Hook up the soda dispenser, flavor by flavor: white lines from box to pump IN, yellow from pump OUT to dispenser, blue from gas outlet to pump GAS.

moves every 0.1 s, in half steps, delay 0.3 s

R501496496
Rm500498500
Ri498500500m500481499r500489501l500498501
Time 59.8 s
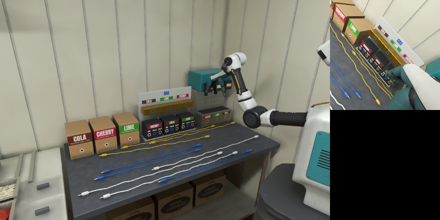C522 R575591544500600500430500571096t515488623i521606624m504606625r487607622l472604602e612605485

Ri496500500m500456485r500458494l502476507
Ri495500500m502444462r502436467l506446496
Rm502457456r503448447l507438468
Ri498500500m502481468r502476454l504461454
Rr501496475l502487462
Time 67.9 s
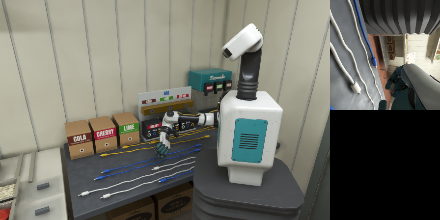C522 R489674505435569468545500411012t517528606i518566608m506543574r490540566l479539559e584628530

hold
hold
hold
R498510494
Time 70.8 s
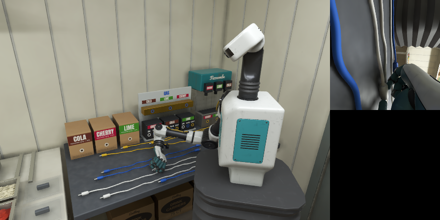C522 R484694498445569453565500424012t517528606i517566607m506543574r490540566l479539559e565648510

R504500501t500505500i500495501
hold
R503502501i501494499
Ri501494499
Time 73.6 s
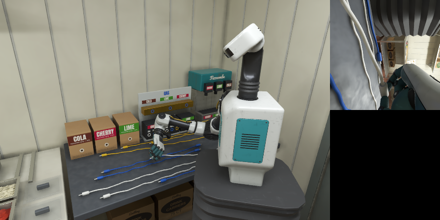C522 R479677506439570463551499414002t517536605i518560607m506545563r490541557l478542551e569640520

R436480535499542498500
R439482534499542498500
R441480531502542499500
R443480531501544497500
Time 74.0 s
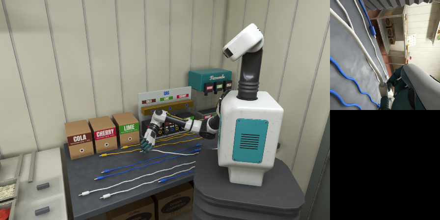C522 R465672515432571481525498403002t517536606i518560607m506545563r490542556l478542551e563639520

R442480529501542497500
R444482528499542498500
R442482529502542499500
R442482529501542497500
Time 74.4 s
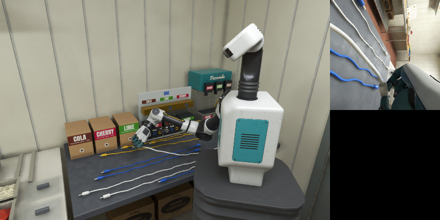C522 R453669522431572501496497400002t517536606i518560607m506545563r490542556l478542551e558640518

R442482529501542497500
R442482529501542497500
R440482530501542497500
R438478530501544497500
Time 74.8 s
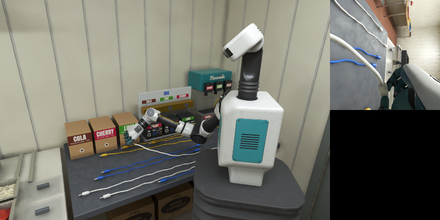C522 R441666529435573520468497405002t517536605i518560607m506545563r490542556l478542551e550641513

R439478534501544497500
R460482540501542497500t501515492r499501500
R489488545501542497500
R532498547501542497500
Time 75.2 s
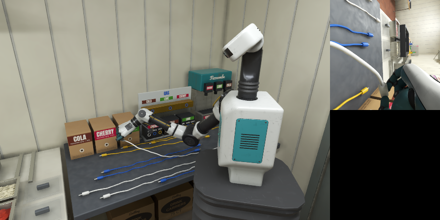C522 R429663537445575537442498418002t517536605i518560607m506545563r490542556l478542551e538641506

R564508543501542497500
R582522545501542497500
R579530550501538497500
R552536546502526499500
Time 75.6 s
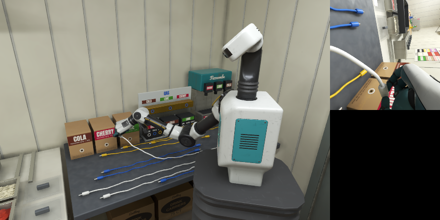C522 R429662546459576550422499438002t515537606i518560607m506545563r490543556l478542551e533640503

R521536540502514499500
R500524521
R498508507
hold
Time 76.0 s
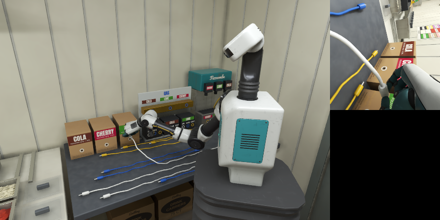C522 R442669556471576558410500456002t515536606i518560607m506545563r490543556l478542551e546645505

hold
hold
hold
hold
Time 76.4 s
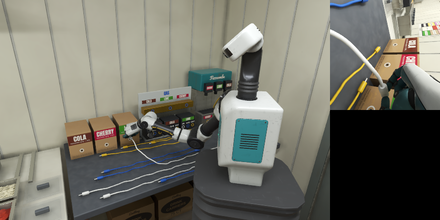C522 R442671558472576559410500457002t515536606i518560607m506545563r490543556l478542551e545645505

hold
R501494496
hold
hold
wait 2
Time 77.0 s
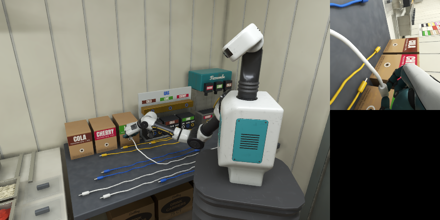C522 R442671558472576559410500457002t515536606i518560607m506545563r490543556l478542551e545645505

Rt502515491
hold
hold
hold
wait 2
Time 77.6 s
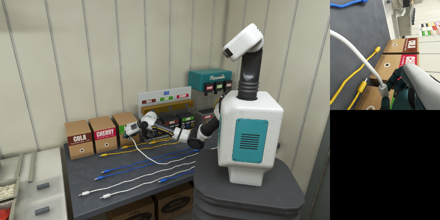C522 R442671558472576559410500457002t515536606i518560607m506545563r490543556l478542551e545645505

R506512505
R511530513
R514552523500502500500
R515562529500504500500
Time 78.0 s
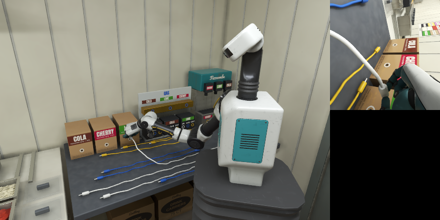C522 R442671558472576559410500457002t515536606i518560607m506545563r490543556l478542551e545645505

R514556525
R510540518
R504518507
R503504501
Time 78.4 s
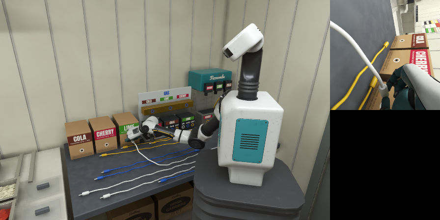C522 R444682563473576559409500458002t515536606i518560607m506545563r490543556l478542551e546645505

hold
hold
hold
hold
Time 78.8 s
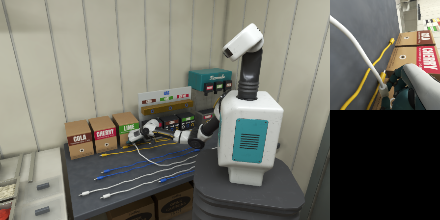C522 R445686565473576559409500459002t515536606i518560607m506545563r490543556l478542551e546645506

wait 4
R500496500
R499496503
R497496503
R495496506
R495498506t502515490
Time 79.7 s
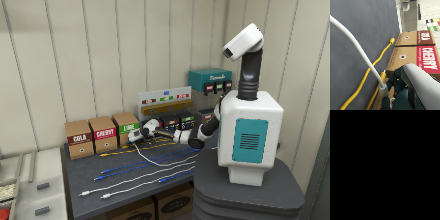C522 R445686565473576559409500459002t515536606i518560607m506545563r490543556l478542551e546645506

R495498506
R495496506
R495496504
R497498505
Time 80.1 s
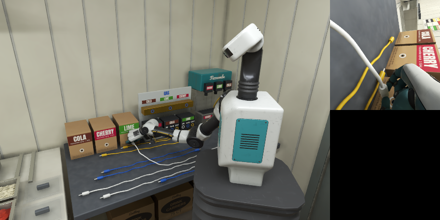C522 R444687567473576559409500459002t514536606i518560607m506545563r490543556l478542551e544644506

R497496505501500502500
R497496505
R497496505
R496494508
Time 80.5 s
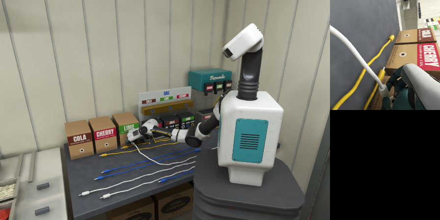C522 R443687568473576559409500459002t513536606i518560607m506545563r490543556l478542551e542643506

R498494507
R498492507
R497488505
R497484505
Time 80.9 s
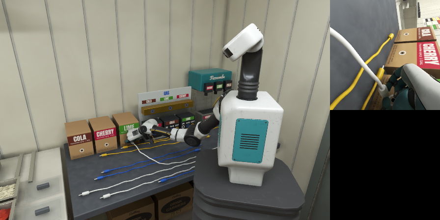C522 R442687570473576559409500459002t513536606i518560607m506545563r490543556l478542551e541642507

R496484508
R501496497
hold
hold
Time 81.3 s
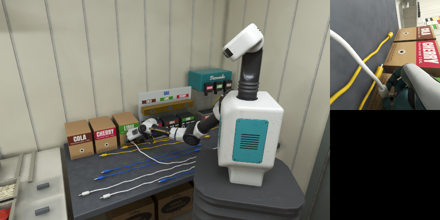C522 R441686571473576559409500458002t513536606i518560607m506545563r490543556l478542550e539641507

Ri503486493
hold
hold
hold
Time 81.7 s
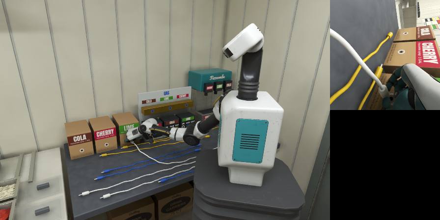C522 R441686571472575560409500458002t513536606i518560607m506545563r490543556l478542551e540641507

hold
R510496480
R518496463
R518498465t503514491i502488493
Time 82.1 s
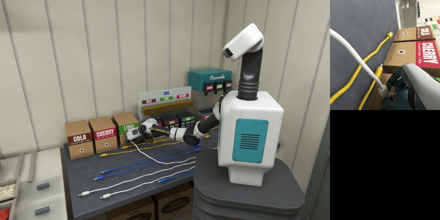C522 R441686571472575560409500458002t513536606i518560607m506545563r490543556l478542551e540641507

Rt503509494i502492496r500501499
Rt503508495i502493497
Rr500500499
Ri501493497
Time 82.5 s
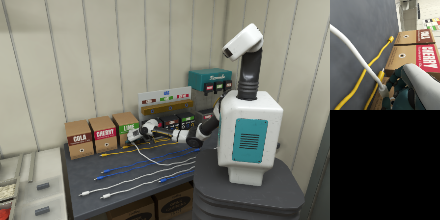C522 R444686566473576560409500459002t513536606i518560607m506545563r490543556l478542551e544644506

hold
hold
hold
hold
